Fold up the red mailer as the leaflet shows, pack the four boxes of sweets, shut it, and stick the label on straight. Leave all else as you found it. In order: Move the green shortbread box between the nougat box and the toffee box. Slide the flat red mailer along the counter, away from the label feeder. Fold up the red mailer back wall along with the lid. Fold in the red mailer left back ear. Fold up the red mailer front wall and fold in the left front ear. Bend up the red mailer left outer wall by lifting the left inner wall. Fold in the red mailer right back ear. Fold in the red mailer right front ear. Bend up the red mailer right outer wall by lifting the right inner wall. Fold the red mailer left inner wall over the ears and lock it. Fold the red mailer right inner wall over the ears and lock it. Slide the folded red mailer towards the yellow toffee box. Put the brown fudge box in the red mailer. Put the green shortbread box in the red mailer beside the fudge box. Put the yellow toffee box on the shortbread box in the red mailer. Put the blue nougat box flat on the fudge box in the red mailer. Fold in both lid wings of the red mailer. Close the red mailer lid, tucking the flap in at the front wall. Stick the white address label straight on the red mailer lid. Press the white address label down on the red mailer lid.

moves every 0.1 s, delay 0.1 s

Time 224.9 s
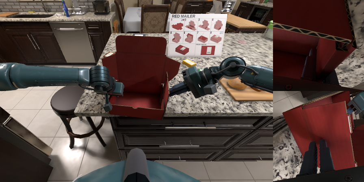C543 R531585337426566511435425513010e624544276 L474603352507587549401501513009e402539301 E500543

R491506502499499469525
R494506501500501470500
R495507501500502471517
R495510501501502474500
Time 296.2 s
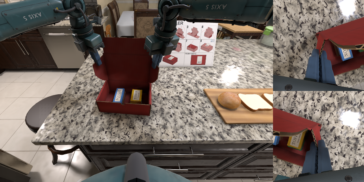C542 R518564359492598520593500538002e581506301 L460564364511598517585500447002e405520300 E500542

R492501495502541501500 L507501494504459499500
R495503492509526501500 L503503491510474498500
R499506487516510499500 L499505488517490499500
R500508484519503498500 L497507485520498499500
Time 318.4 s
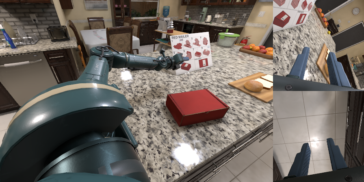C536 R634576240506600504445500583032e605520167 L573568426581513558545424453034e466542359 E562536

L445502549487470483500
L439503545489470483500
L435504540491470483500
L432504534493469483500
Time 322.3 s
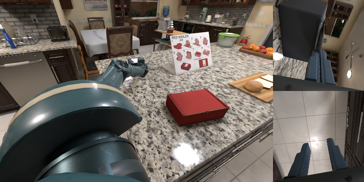C536 R634576240506600504445500583032e605520167 L506592475493512599498401512000e480555359 E562536

hold
L498492499
L498483498
L500477496
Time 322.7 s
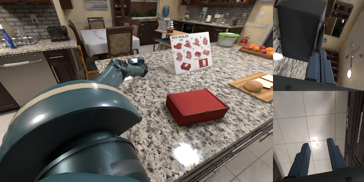C536 R634576240506600504445500583032e605520167 L505589475493512599499401512000e477552359 E562536

L501475494
L504474489
L508476482500502500500
L517484470499507500500
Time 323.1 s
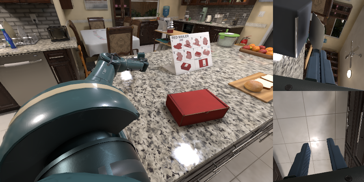C536 R634576240506600504445500583032e605520167 L507578470493512599499401512000e467546359 E562536

L526493458499511500500
L532498452499512501500
L534499450499513501500
L534500449499513500500
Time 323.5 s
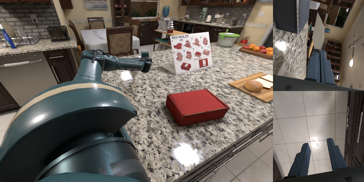C536 R634576240506600504445500583032e605520167 L516575454506514599501401514000e457544357 E562536

L533501448499513500500
L534500448499513500500
L534501449499513500500
L535501448499514500500
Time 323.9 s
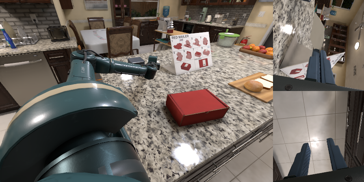C536 R634576240506600504445500583032e605520167 L531574431525515596505401514000e450544354 E562536

L534500448500514500500
L534500447500513500500
L534501447499513500500
Re500500500 L534500447499513500500e512497505
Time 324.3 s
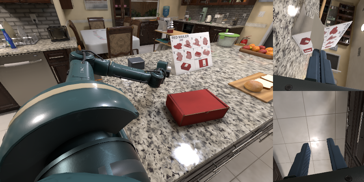C536 R634576240506600504445500583032e605520167 L545574408544515589508401514000e450544354 E562536

L534500447500513500500e516496506
L534498447500513500500e519499506
L532501447500513500500e522501506
L532499447500513500500e526500506
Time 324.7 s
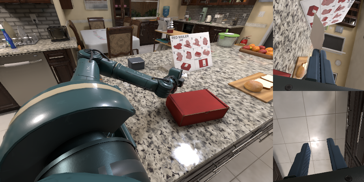C536 R634576240506600504445500583032e605520167 L562573382562516577511401512000e459544357 E562536

L533499447500513500500e529500506
L533499446500514500500e533499505
L530499450500513499500
L518499469500508499500
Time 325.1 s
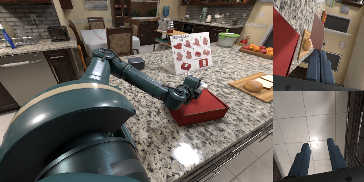C536 R634576240506600504445500583032e605520167 L576573358576516562513401510000e473543359 E562536

L506500490
hold
hold
hold
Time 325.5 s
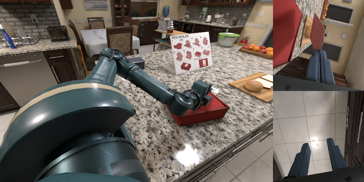C536 R634575240506600504445500583032e605520167 L579573353579515559512401509000e475544360 E562536

hold
B501499502
B502497507
B503493514
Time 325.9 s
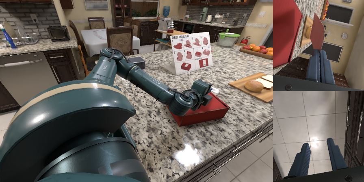C536 R634575240506600504445500583032e604520167 L579573353579515559512401509000e475544360 E562536

B505489521
B507485529
B509482536
B511479542
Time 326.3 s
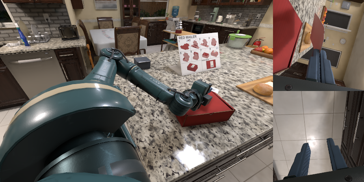C536 R634575240506600504445500583032e603520166 L579573353579515559512401509000e476544361 E562536

B513476548
B514474554
B516472559
B517469564
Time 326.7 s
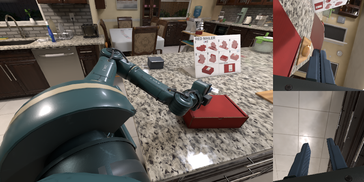C536 R634576240506600504445500583032e602520166 L579573353579515559512401509000e476544361 E562536

B518467568
B519466570
B520465573
B520464575
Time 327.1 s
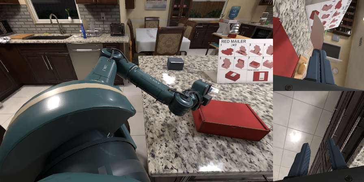C536 R634575240506600504445500583032e605520167 L579573353579515559512401509000e475544360 E562536

B520464576
B520463576
B521463575
B520464574
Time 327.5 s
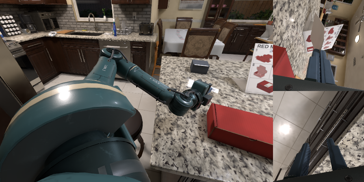C536 R634575240506600504445500583032e605520167 L579573353579515559512401509000e475544360 E562536

B520465573
B519467570
B518468566
B516470562
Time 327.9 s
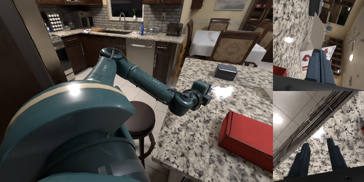C536 R634576240505600504445500583032e605520167 L579573353579515559512401509000e475544360 E562536

B515472558
B514474553
B512477547
B510480541
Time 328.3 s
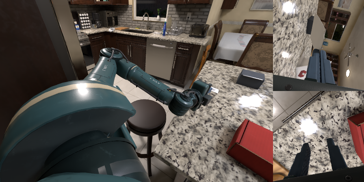C536 R634576240505600504445500583032e602520166 L579573353579515559512401509000e476544361 E562536

B508484534
B507487527
B505490520
B503493512
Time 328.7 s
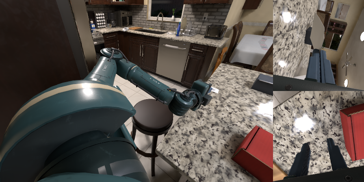C536 R634576240506600504445500583032e604520167 L579573353579515559512401509000e475544360 E562536

B501497505
hold
hold
hold
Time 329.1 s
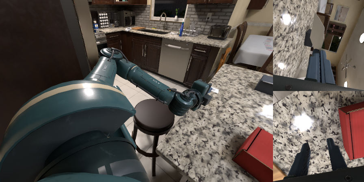C536 R634575240506600504445500583032e605520167 L579573353579515559512401509000e475544359 E562536

hold
E499500
E486501
E460504
E427508
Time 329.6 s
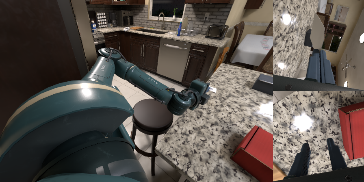C536 R633575244505600504442500582032e607520170 L575573356577515561512401510000e471544359 E560536

E395512
E372515
E360516
E361516
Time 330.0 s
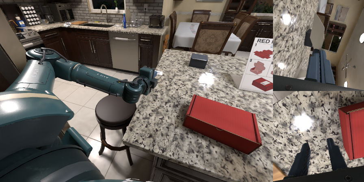C539 R613574302503600506412500548032e622519223 L512572376542515589507401514000e417543333 E534539

E375514
E402511
E437507
hold
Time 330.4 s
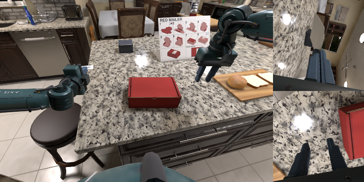C542 R562573349500600507400500498032e608517285 L437570363492515599499401515000e376541278 E504543

hold
hold
hold
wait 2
L521501499500502500500
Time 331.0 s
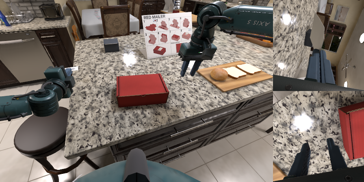C543 R553573353499600507400500490032e604517293 L428570358485515598498401515000e373541269 E500543

L543502498500504500500
L552503497501505500500
L551503497501505500500e528504538
L550503497501505500500e531503537
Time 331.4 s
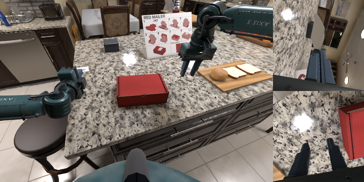C543 R553573353499600507400500490032e604517293 L442571357490515598499401515000e379543280 E500543

L551503497501505500500e533505535
L551503497500505500500e535507532
L550503497500506500500e536506528
L550503497501506500500e537508525
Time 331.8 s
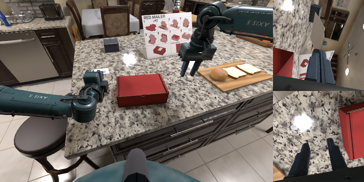C543 R553573353499600507400500490032e604517293 L464573356497514599500401514000e394545295 E500543

L550503496501505500500e538509523
L550503496500505500500e539508520
L550502497500505500500e540507517
L550502497501505500500e541505515
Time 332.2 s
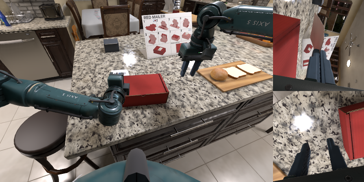C543 R553573353499600507400500490032e604517293 L486574354505513599501401513000e411549306 E500543

L549504496501505500500e540505512
L542506496500505500500
L533510496500504500500
L519515496
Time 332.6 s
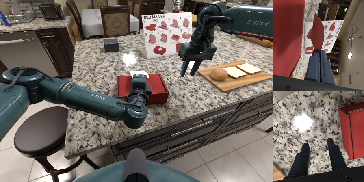C543 R553573353499600507400500490032e604517293 L509576353513513598502401513000e431553311 E500543

L508520496
L501519497500501500500
L500515498
L500508500
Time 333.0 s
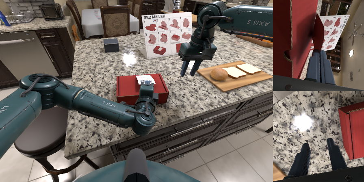C543 R553573353499600507400500490032e604517293 L512583351514513598502401512000e434557311 E500543

L500503500
hold
hold
R476503510 L501500497
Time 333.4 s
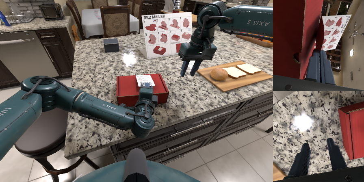C543 R553573353499600507400500490032e604517293 L512585351515513598502401512000e434558310 E500543

R452505519 L501500495
R442506523500499500500 L500500497
R444506523
R445506522
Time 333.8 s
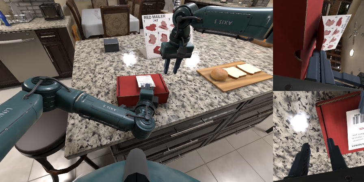C543 R534575361499600506401500490032e591518302 L513585350515513598502401513000e434558310 E500543

R446508522501499500500 L500500500
R455513518
R468519513
R484525507e480510505
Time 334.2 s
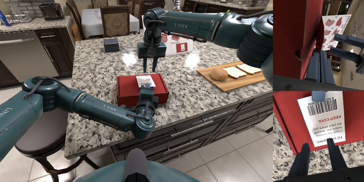C543 R513580369499600507401500489032e567522310 L513585350515513598502401513000e434558310 E500543

R495528503e494511503
R500524501e501511502
R500518500500500500500
R500509500
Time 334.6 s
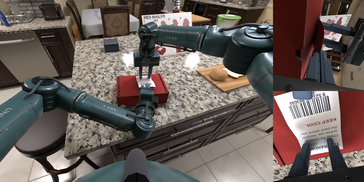C543 R510590370499600507401500489031e562527312 L513585350515513598502401513000e434559310 E500543

R500508500 L500500500500500500514
L500500500500500500512e502497501
L500500500
hold
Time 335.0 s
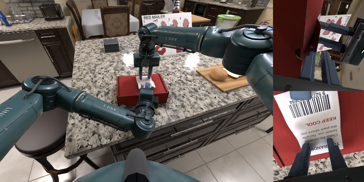C543 R510590371499600507401500489032e562528312 L513585350515512598501401512012e434558311 E500543

L500501499
L498500491
L496498481
L491495480500504500500
